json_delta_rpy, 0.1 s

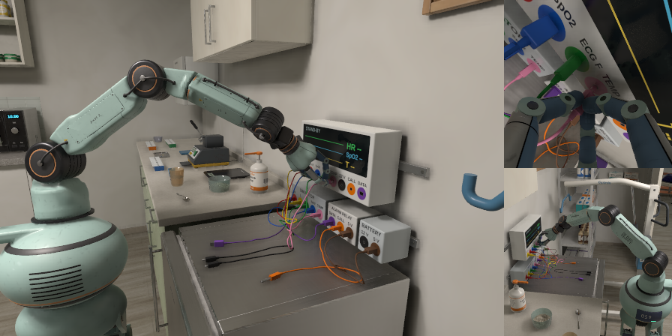R -311 -747 217, -6 -73 -68, -89 -27 37, 4, tips 0 -14 146, 2 1 140, -12 6 146. Base. Camera -1089 -197 483, 90 -36 -24, -37 -93 0

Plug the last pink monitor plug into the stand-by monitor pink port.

{"arm": {"position": {"x": -0.2, "y": 0.8, "z": 0.1}, "grip": 0.00, "thumb": {"thumb_x": 0.5, "thumb_y": -4.4, "thumb_z": 2.5}, "index": {"index_x": 2.3, "index_y": 1.4, "index_z": 1.4}, "middle": {"middle_x": -5.9, "middle_y": 4.5, "middle_z": 4.5}}}
